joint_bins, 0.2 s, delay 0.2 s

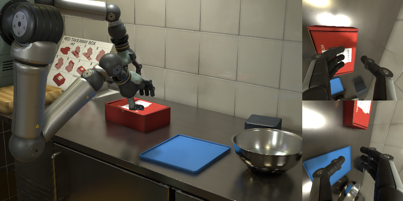R joints -9 -9 -2 139 14 -81 -28, 518 -214 183, 74 7 -67, 66 14 74, 39, tips 0 -29 145, 23 27 146, 0 28 146, -23 28 146. L joints 96 5 -113 49 -61 11 -45, 749 55 168, 28 -10 -95, 95 -6 29, 41, tips 0 31 145, 23 -29 147, 0 -28 147, -23 -28 147. Torso joints 821. Base. Camera -647 -1256 632, 73 63 -28, 65 -76 0

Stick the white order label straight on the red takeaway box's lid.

128 128 128 128 128 128 128 79 128 128 128 128 128 128 128 128 128 128 128 128 123 118 125 119 134 121 131 47 128 123 128 128 131 128 128 130 128 128 131 128 128 128 128 128
